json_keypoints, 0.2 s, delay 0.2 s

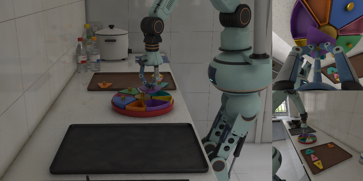R 429 328 105, 1 -1 -100, 45 -89 1, 9, tips 0 -11 145, 12 7 146, -11 6 147. Base. Camera 495 1697 514, 0 -95 -30, -100 0 -1
{"arm": {"points": [427.6, 328.6, 224.9, 422.0, 340.7, 104.8, 435.0, 315.1, 105.0], "thumb": [0.0, -10.7, 145.5], "index": [11.8, 6.9, 146.0], "middle": [-11.1, 6.1, 146.6]}, "base": [0.0, 0.0, 0.000]}

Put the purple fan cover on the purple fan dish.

{"arm": {"points": [412.1, 399.9, 218.6, 411.1, 423.2, 98.7, 414.5, 377.1, 98.6], "thumb": [0.0, 14.8, 128.7], "index": [-20.3, -11.3, 119.0], "middle": [22.7, -12.3, 117.7]}, "base": [0.0, 0.2, 0.000]}
